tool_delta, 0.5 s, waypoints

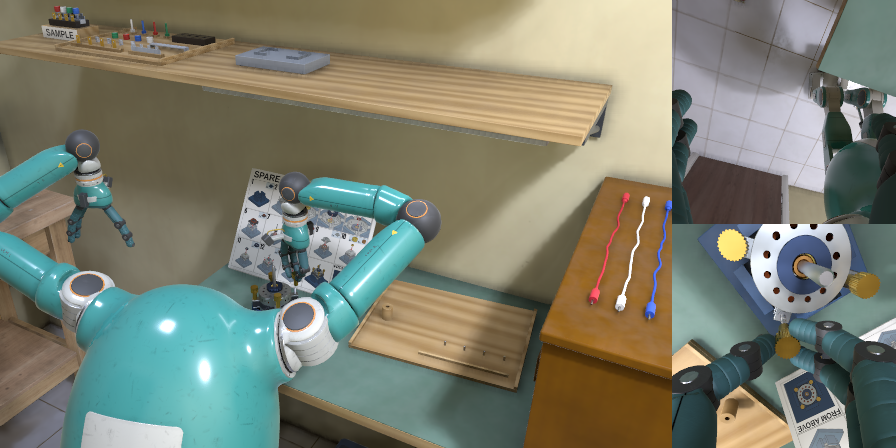R -100 812 1297, -2 100 5, -52 -5 85, 8, tips 0 -13 145, 12 12 147, -12 11 146. L -565 720 1312, 0 100 0, 98 0 -22, 126, tips 0 75 145, 12 -74 147, -12 -74 147. Camera 1815, 0 46 89, 100 0 0

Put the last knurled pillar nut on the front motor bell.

R503500509500500500492t500508497i500494498m500494498 L500500500
